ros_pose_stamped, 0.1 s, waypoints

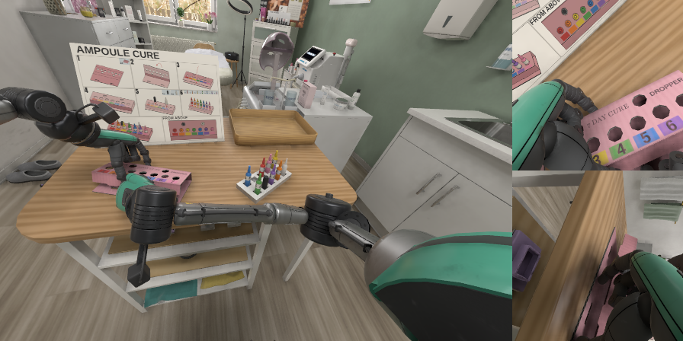R 540 -8 834, 60 -42 -68, 58 82 0, 47, tips 13 4 123, 15 89 124, 6 43 74, -10 40 66, -22 39 60. L 630 20 855, -24 -13 -96, -82 56 13, 50, tips 16 0 125, 15 -87 125, 6 -45 63, -10 -43 56, -22 -42 51. Base. Head -30 28. Camera 186 -46 1199, 63 -44 -64, -48 -87 12
right_pose: {position: {x: 0.5397, y: -0.0078, z: 0.8338}, orientation: {x: 0.278, y: 0.874, z: -0.120, w: 0.379}}
right_gripper: {position: 0.0469}
right_thumb: {thumb_x: 0.0133, thumb_y: 0.0044, thumb_z: 0.1232}
right_index: {index_x: 0.0150, index_y: 0.0892, index_z: 0.1241}
right_middle: {middle_x: 0.0061, middle_y: 0.0434, middle_z: 0.0738}
right_ring: {ring_x: -0.0098, ring_y: 0.0400, ring_z: 0.0659}
right_little: {little_x: -0.0216, little_y: 0.0388, little_z: 0.0595}
left_pose: {position: {x: 0.6305, y: 0.0202, z: 0.8549}, orientation: {x: 0.468, y: -0.873, z: -0.002, w: 0.138}}
left_gripper: {position: 0.0505}
left_thumb: {thumb_x: 0.0155, thumb_y: -0.0002, thumb_z: 0.1245}
left_index: {index_x: 0.0150, index_y: -0.0867, index_z: 0.1254}
left_middle: {middle_x: 0.0063, middle_y: -0.0446, middle_z: 0.0632}
left_ring: {ring_x: -0.0102, ring_y: -0.0428, ring_z: 0.0560}
left_little: {little_x: -0.0224, little_y: -0.0418, little_z: 0.0508}
base: {forward: 0.0000, left: 0.0000, turn_left: 0.000}
head: {pan: -0.520, tilt: 0.490}

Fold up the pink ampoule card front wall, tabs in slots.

right_pose: {position: {x: 0.5392, y: -0.0085, z: 0.8227}, orientation: {x: 0.271, y: 0.879, z: -0.132, w: 0.369}}
right_gripper: {position: 0.0475}
right_thumb: {thumb_x: 0.0143, thumb_y: 0.0044, thumb_z: 0.1232}
right_index: {index_x: 0.0231, index_y: 0.0911, index_z: 0.1251}
right_middle: {middle_x: 0.0061, middle_y: 0.0437, middle_z: 0.0724}
right_ring: {ring_x: -0.0099, ring_y: 0.0408, ring_z: 0.0649}
right_little: {little_x: -0.0211, little_y: 0.0396, little_z: 0.0587}
left_pose: {position: {x: 0.6271, y: 0.0241, z: 0.8492}, orientation: {x: 0.466, y: -0.876, z: 0.019, w: 0.126}}
left_gripper: {position: 0.0351}
left_thumb: {thumb_x: 0.0155, thumb_y: -0.0082, thumb_z: 0.1255}
left_index: {index_x: 0.0152, index_y: -0.0719, index_z: 0.1244}
left_middle: {middle_x: 0.0063, middle_y: -0.0446, middle_z: 0.0638}
left_ring: {ring_x: -0.0106, ring_y: -0.0424, ring_z: 0.0574}
left_little: {little_x: -0.0216, little_y: -0.0418, little_z: 0.0516}
base: {forward: 0.0000, left: 0.0001, turn_left: 0.000}
head: {pan: -0.503, tilt: 0.487}
